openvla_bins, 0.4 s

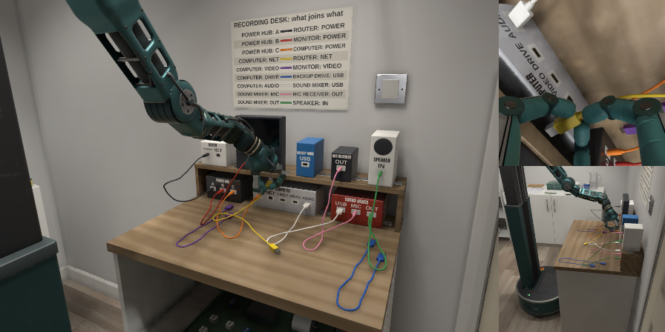R 55 78 1045, 17 84 51, -98 18 4, 12, tips 0 -17 137, 9 5 132, -14 8 137. Base. Camera 430, -2 -97 -26

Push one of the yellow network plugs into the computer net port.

128 128 128 128 128 128 0 128 128 128 128 128 128 128 128 128 128 128 128
